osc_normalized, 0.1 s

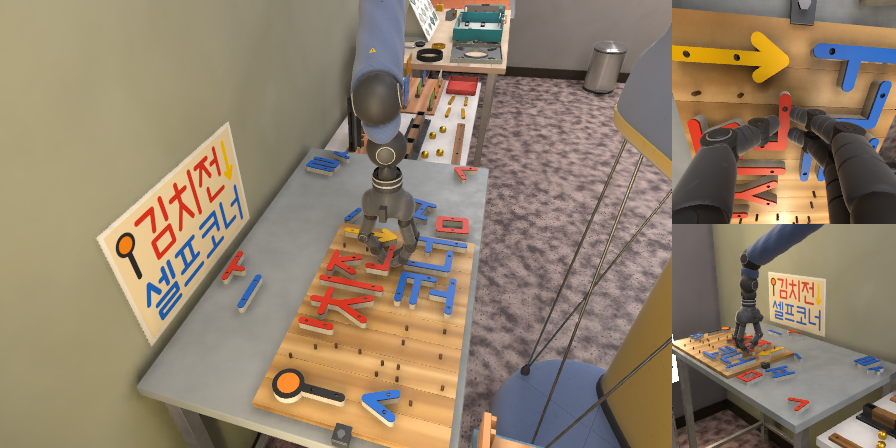R 604 -82 48, -4 5 -100, -95 31 5, 9, tips 0 -16 176, 15 15 178, -15 16 178. Base. Camera 685 655 724, 4 -78 -62, -100 0 -5

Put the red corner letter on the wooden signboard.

[-0.002, 0.000, -0.012, 0.000, 0.000, 0.000, 1.00, 0.000, 0.000, 0.000, 0.000, 0.000, 0.000, 0.000, 0.000, 0.000, 0.000, 0.000, 0.000]
